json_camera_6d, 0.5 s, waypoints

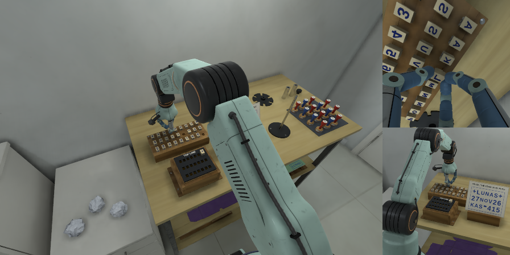R -108 -5 856, -4 62 78, -41 -72 55, 12, tips 0 -29 146, 6 3 147, -6 3 147. Base. Camera 705, 0 -69 -73
{"arm": {"position": [-0.108, -0.005, 0.856], "rotation": [-0.911, 0.301, -0.280, -0.410, -0.724, 0.555], "gripper": 0.012, "thumb": [0.000, -0.029, 0.146], "index": [0.006, 0.003, 0.147], "middle": [-0.006, 0.003, 0.147]}, "base": [0.000, 0.000, 0.000]}

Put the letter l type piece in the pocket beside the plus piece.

{"arm": {"position": [-0.068, -0.004, 0.792], "rotation": [-0.911, 0.301, -0.280, -0.410, -0.724, 0.555], "gripper": 0.008, "thumb": [0.000, -0.021, 0.144], "index": [-0.007, -0.003, 0.140], "middle": [0.007, -0.003, 0.140]}, "base": [0.000, 0.000, 0.000]}
